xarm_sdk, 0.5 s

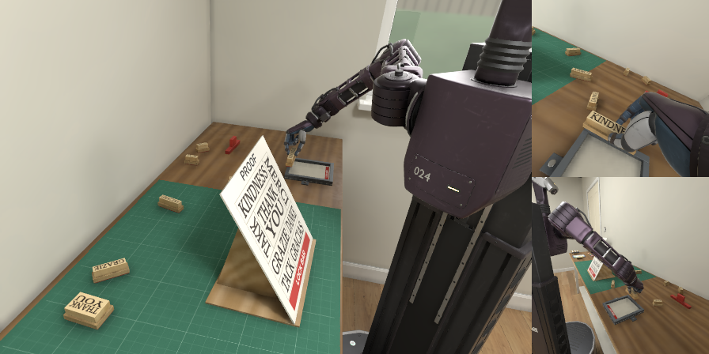R -2 -558 876, 25 24 -94, 69 -72 0, 5, tips 14 28 105, 13 53 105, 5 37 56, -8 35 49, -18 34 45. Base. Camera 692 266 1363, -51 -71 -48, -83 55 7
arm.set_servo_cartesian([-2.1, -558.4, 875.8, 179.8, -20.5, 43.8])
arm.set_gripper_position(49)
arm.move_thumb(13.5, 27.6, 104.5)
arm.move_index(13.2, 53.0, 105.1)
arm.move_middle(5.5, 36.7, 56.1)
arm.move_ring(-8.2, 35.1, 49.5)
arm.move_little(-18.1, 33.8, 45.2)
base.move(0.0, 0.0, 0.0)

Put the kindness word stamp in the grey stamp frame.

arm.set_servo_cartesian([-13.5, -559.1, 867.9, 180.0, -20.1, 45.2])
arm.set_gripper_position(0)
arm.move_thumb(14.3, 32.6, 103.4)
arm.move_index(13.1, 48.6, 103.8)
arm.move_middle(5.4, 36.7, 56.0)
arm.move_ring(-8.2, 35.2, 49.2)
arm.move_little(-17.8, 33.9, 45.2)
base.move(0.0, 0.1, 0.0)
